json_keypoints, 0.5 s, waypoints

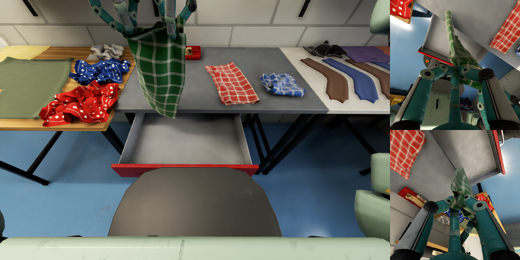R 480 48 1089, 23 13 -97, -43 90 2, 0, tips 0 -5 147, 9 6 149, -6 2 149. L 480 151 1089, -1 -17 -98, 86 -50 7, 3, tips 0 12 144, 7 -3 143, -8 -5 143. Base. Head 0 52. Camera 102 1 1202, 62 0 -79, 0 -100 0
{"right": {"points": [453.0, 32.4, 1204.8, 484.5, 39.2, 1088.8, 475.8, 57.2, 1089.2], "thumb": [0.0, -5.5, 147.5], "index": [9.5, 6.3, 149.0], "middle": [-5.8, 1.9, 148.5]}, "left": {"points": [481.7, 171.8, 1206.8, 490.0, 145.1, 1089.5, 469.8, 156.7, 1087.8], "thumb": [0.0, 11.8, 144.5], "index": [7.4, -3.2, 142.9], "middle": [-7.9, -4.6, 143.2]}, "base": [0.0, 0.0, 0.000], "head": [0.002, 0.900]}

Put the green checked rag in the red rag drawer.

{"right": {"points": [410.1, 42.2, 1200.3, 449.9, 27.7, 1083.0, 420.4, 88.5, 1085.0], "thumb": [0.0, 24.9, 125.7], "index": [-30.1, -17.7, 112.3], "middle": [30.8, -17.9, 112.3]}, "left": {"points": [437.3, 183.1, 1196.5, 452.3, 150.9, 1080.2, 417.6, 170.7, 1077.1], "thumb": [0.0, -11.2, 129.5], "index": [-19.5, 10.8, 120.9], "middle": [19.1, 11.3, 120.3]}, "base": [0.5, 0.0, 0.000]}
